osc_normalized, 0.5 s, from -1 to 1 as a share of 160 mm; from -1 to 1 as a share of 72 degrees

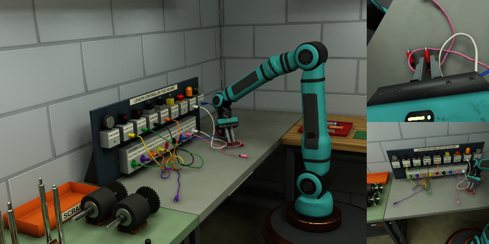R 488 67 29, -43 26 -86, 53 85 0, 13. Camera -695 1761 668, 64 -72 -25, -75 -65 -5

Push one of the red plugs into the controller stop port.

[-0.168, 0.048, -0.061, 0.000, 0.000, 0.000, 0.88]
